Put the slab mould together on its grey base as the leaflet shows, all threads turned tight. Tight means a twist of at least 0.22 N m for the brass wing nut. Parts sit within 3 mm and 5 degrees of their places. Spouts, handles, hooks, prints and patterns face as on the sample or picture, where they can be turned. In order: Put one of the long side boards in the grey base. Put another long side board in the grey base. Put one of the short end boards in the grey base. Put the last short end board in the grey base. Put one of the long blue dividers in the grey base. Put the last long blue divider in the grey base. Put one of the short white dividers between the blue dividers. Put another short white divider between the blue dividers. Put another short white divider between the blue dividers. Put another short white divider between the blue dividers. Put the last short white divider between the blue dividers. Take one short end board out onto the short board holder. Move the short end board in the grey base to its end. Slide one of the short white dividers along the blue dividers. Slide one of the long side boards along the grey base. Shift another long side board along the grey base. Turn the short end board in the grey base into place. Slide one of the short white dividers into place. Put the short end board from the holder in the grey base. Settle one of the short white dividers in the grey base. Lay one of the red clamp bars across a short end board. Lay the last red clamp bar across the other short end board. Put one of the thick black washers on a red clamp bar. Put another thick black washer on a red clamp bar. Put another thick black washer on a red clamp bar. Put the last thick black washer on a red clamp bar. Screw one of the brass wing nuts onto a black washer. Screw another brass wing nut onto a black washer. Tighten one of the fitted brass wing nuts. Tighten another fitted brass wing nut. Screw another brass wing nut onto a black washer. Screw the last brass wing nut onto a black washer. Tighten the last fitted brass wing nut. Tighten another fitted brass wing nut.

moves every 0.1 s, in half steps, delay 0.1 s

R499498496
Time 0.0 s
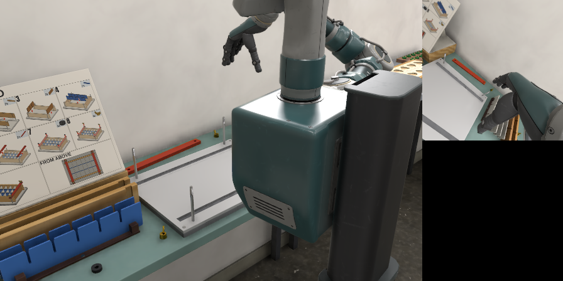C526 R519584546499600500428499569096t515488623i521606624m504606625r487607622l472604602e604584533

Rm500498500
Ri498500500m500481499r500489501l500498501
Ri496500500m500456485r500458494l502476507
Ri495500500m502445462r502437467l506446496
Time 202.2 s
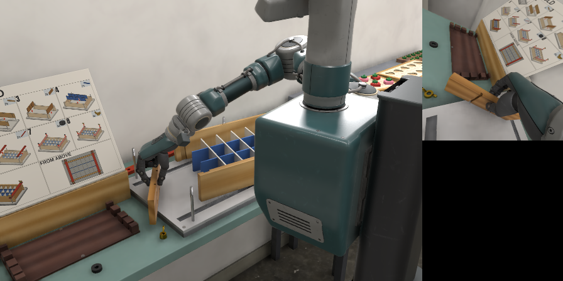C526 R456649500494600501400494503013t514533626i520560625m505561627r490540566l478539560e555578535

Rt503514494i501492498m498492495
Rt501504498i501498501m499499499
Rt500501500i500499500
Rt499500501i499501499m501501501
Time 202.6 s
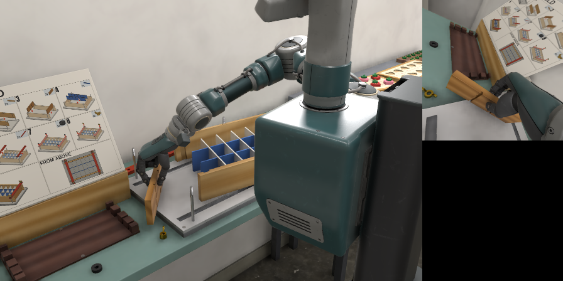C526 R457649500494600501400494503013t514533625i521561626m504561626r490540566l478539560e555578535

Rt499499501i499501499m501502501
Rt500499500i499502499m501502500
Rt500498500i499503500m501503500
Rt500494499i500506500m500505500
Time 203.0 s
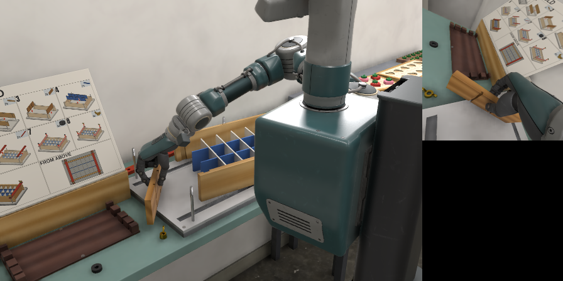C526 R457650500494600501400494503016t514531626i519562625m505563627r490540566l478539560e555578535

Rt501493499i502507500m500505499
Rt501496499i503505501m501502499
Rt501499499i503501500m501500499
Rt501501499i502498500
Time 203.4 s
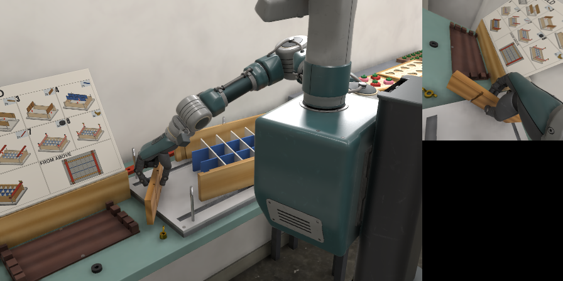C526 R457650500494600501400494503028t514526625i522570625m506567626r490540566l478539560e555578535

R499498496i501497500
Rt500501500i501498500
R499494498
R501490497
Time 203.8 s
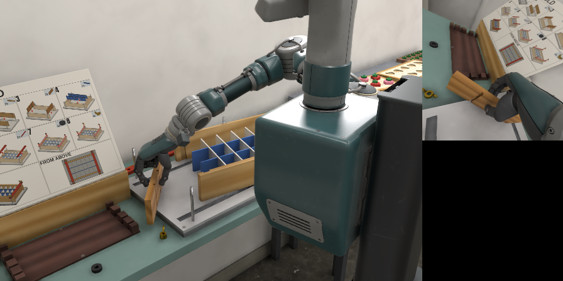C526 R456649500494600501400494503025t515527624i523567625m506567626r490540566l478539560e554578535

R501480497
R502470499
R510460505500496500500
R521458514500492500500
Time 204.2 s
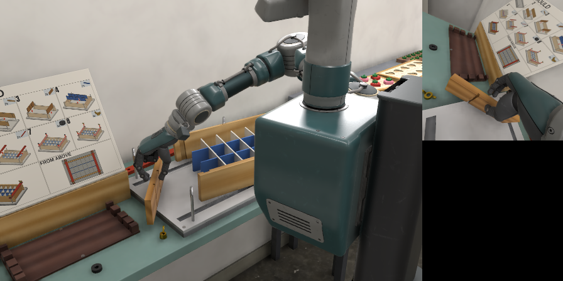C526 R457644501494600501400494503025t515527624i524566625m506567626r490540566l478539560e555576535

R535462531502490499500
R549474543501486497500
R563486554501482496500e580494502
R574496561501480496500e585504498
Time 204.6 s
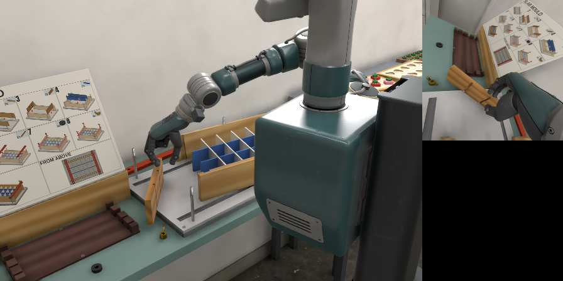C526 R466637509495600502400495493025t515527624i524566625m506567626r490540566l478539560e566572535

R581500563501480497500e592516494
R582502562501480497500e591524490
R583502558501482497500e584526486
R585504555501484496500e576522482
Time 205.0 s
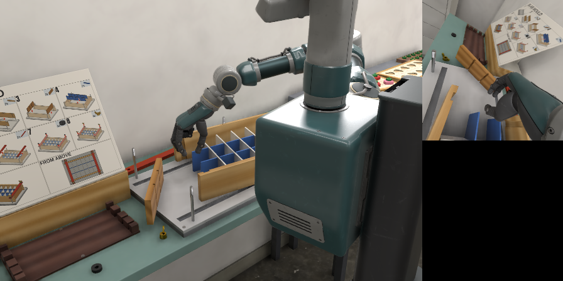C526 R483638523496600502402496479025t515527624i524566625m506567626r490540566l478539560e586574534

R587506556501486496500
R587502556501486496500
R585502557501488497500
R583502558499490498500
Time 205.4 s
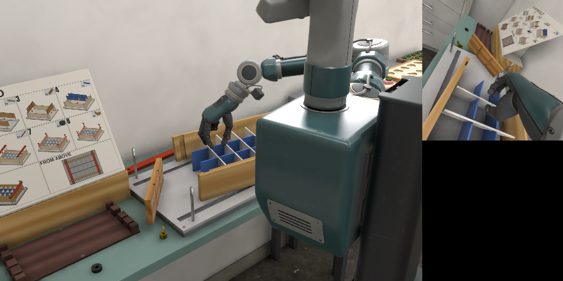C526 R502638536498600502405499469025t515527624i524566625m506567626r490540566l478539560e603579530

R576504554499492498500
R565506547501494497500
R549508535501496496500
R535510525
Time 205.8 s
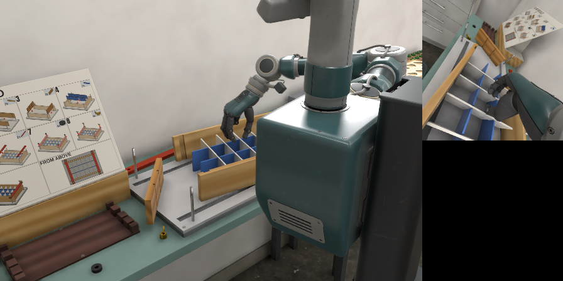C526 R518640548499600501407500464025t515527624i524566625m506567626r490540566l478539560e613583525

R519510513
R508508504
R501504497502498499500
hold
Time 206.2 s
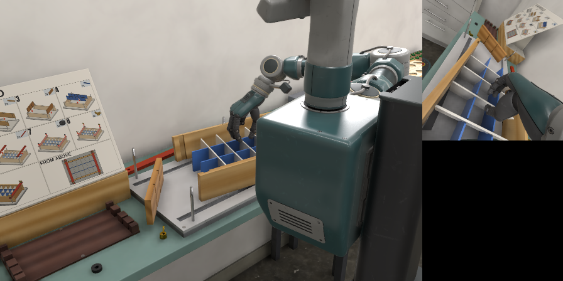C526 R522642551500600501407501464025t515527624i524566625m506567626r490540566l478539560e614584524

R499498498500500500500
hold
hold
R501498496
Rt500502500i500498500m500497500
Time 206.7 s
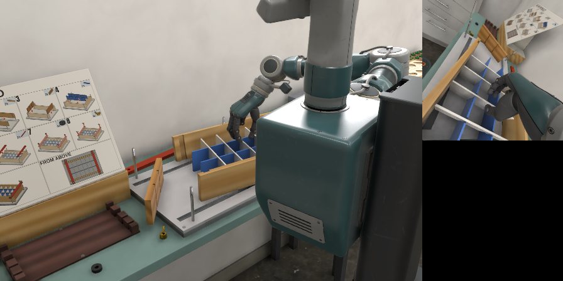C526 R522642551500600501407501463025t515527624i524566625m506567626r490540566l478539560e614584524

R501502496t500504500i500496500m500494500
R501506497t500504500
R501512497t500504500i500496500
R501518497t501509498i499496499m500495498r500500499l501500499
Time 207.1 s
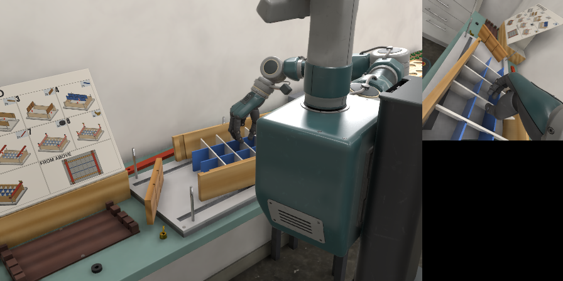C526 R522643551500600501407501463017t515531624i524563625m506561626r490540566l478539560e614584524

R501522496t500501500i500499500m500499500r500500499l501500500
R501522496t501507498i500497499m500496498l500500499e497498499
R501520496501500502500t501516494i499492497m499492496r500500497l500500498e498498501
R501518497t499498501i500500501m500502501r500500501l500500501e498500501
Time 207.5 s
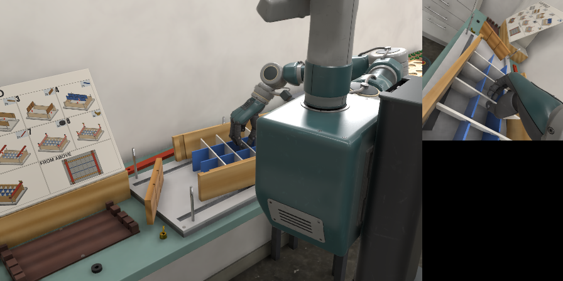C526 R522648550500600501407501463006t516537623i523559624m506558624r490540565l479539559e614584524

R501514497t499492502r500500501l500500501e498502501
R501512496t499490503i501505502m501505502e496502501
R499504496t500496501i500502500e498500501
Rm500501500
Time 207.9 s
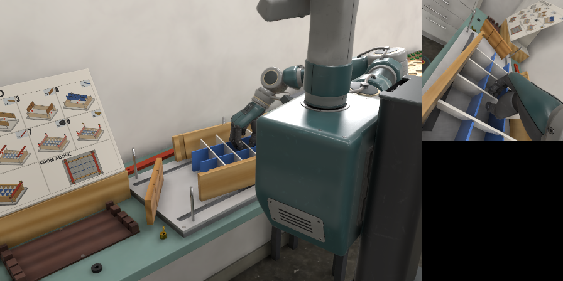C526 R522651550500600501407500463014t515532624i524561626m507561625r490540566l478539560e614584524

Rt500501500i500499500m500499500
hold
Rt501509500i497492500m497493500
Ri497491499
Rt501507499
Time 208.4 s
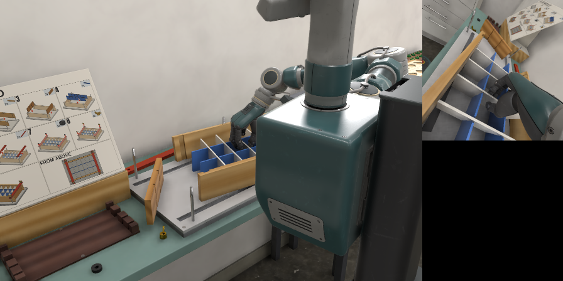C526 R522651550500600501407500463006t515536625i522557626m505557626r490540566l478539560e613584525

Ri499495498
Rt500506498i500494497m501498499
Rt500508497i500494497m501497499
Rt501511496i500493496m501497498
Rt501512495i499491495m500496498
Rt501514495i499489495
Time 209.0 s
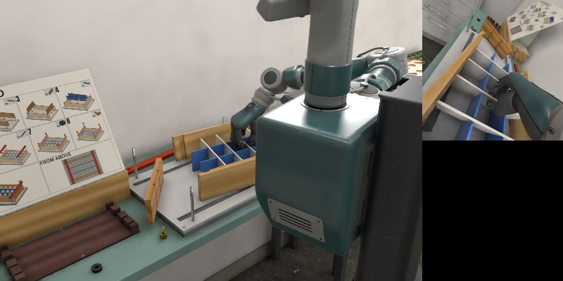C526 R522651550500600501407500463000t515539624i521554624m505555625r490540566l478539560e614584524

Rt501515494i499487495
hold
hold
hold
Rt499503500i499498500m500499500
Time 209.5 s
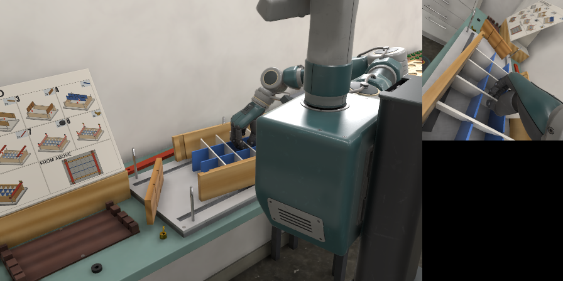C526 R522651550500600501407500463000t515540624i522553624m504555625r490540566l478539560e614584524

R499498496t499504499i498497499
R496498495t499506499i498496498
R492498494t500509498i498494497
R489498493t501512497i499492497m500498499
